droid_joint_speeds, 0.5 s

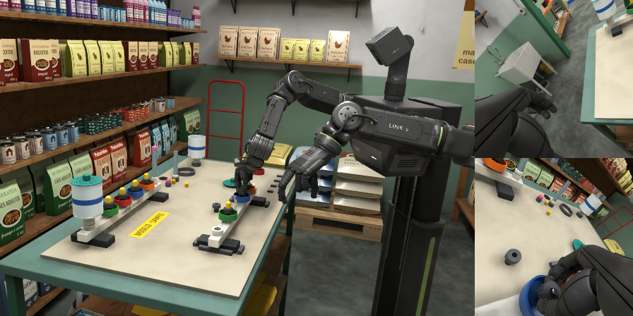R joints 112 -7 -139 75 109 -81 146, 543 -53 105, 0 0 -100, 19 -98 0, 18, tips 14 23 104, 20 53 105, 6 55 105, -8 36 47, -18 35 43. L joints 126 76 -115 104 76 -68 41, 529 409 265, 0 0 -100, -98 -21 0, 69, tips 13 2 105, 20 -80 105, 5 -80 105, -8 -33 55, -18 -33 50. Torso joints 752. Base. Camera 874 1227 598, -23 -93 -28, -97 22 5

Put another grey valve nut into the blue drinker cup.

[0.10, 0.26, 0.10, 0.55, -0.68, 0.33, -0.35, 0.72, -0.004, -0.045, 0.014, 0.004, 0.025, 0.007, 0.000, 0.027, 0.010, 0.000, 0.000, 0.000, 0.000, 0.000, 0.000, 0.00, 0.00, 0.00, 0.01, 0.00, 0.00, 0.01, 0.14, 0.000, 0.000, 0.000, 0.000, 0.000, 0.000, 0.000, 0.000, 0.000, 0.000, 0.000, 0.000, 0.000, 0.000, 0.000, 0.001, 0.000, 0.000, 0.000]
